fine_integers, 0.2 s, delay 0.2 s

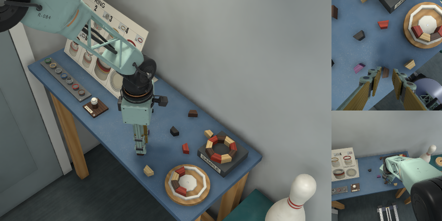R 727 36 65, 0 -1 -100, -75 -66 1, 34. Base. Camera 279 -566 1069, 45 49 -75, 74 -68 0
72745,3616,6517,28542,-12934,51,3426,0,0,0

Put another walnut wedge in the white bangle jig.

72689,3686,5901,28575,-12998,-3,3426,15,-3,1
